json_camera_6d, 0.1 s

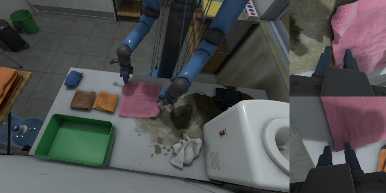R -123 -115 907, -4 54 84, -14 83 -54, 30. L 100 34 807, -29 36 89, -89 -45 -10, 30. Base. Camera 1540, 2 -46 -89
{"right": {"position": [-0.123, -0.115, 0.907], "rotation": [0.989, 0.141, -0.047, -0.144, 0.827, -0.543], "gripper": 0.030}, "left": {"position": [0.100, 0.034, 0.807], "rotation": [-0.362, 0.818, -0.448, -0.888, -0.449, -0.103], "gripper": 0.030}, "base": [0.000, 0.000, 0.000]}

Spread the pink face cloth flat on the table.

{"right": {"position": [-0.123, -0.115, 0.907], "rotation": [0.989, 0.141, -0.047, -0.144, 0.827, -0.543], "gripper": 0.030}, "left": {"position": [0.099, 0.047, 0.805], "rotation": [-0.224, 0.859, -0.461, -0.914, -0.349, -0.206], "gripper": 0.030}, "base": [0.000, 0.000, 0.000]}
